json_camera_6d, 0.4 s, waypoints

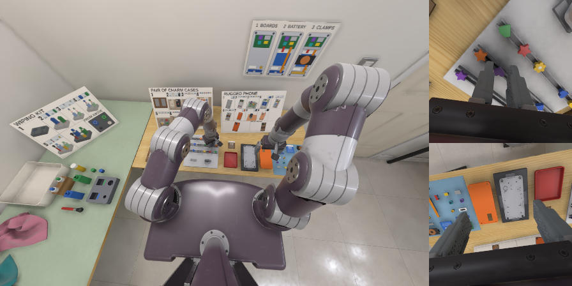R 264 46 729, 0 48 87, -100 -5 3, 94. L -24 11 984, 0 48 88, -86 44 -24, 23. Base. Camera 1710, 0 -48 -88
{"right": {"position": [0.264, 0.046, 0.729], "rotation": [-0.059, 0.873, -0.484, -0.998, -0.052, 0.028], "gripper": 0.094}, "left": {"position": [-0.024, 0.011, 0.984], "rotation": [0.503, 0.759, -0.413, -0.864, 0.442, -0.239], "gripper": 0.023}, "base": [0.000, 0.000, 0.000]}

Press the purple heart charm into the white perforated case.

{"right": {"position": [0.265, 0.046, 0.729], "rotation": [-0.059, 0.873, -0.484, -0.998, -0.051, 0.029], "gripper": 0.094}, "left": {"position": [-0.023, 0.017, 0.996], "rotation": [0.510, 0.755, -0.411, -0.860, 0.449, -0.244], "gripper": 0.023}, "base": [0.000, 0.000, 0.000]}
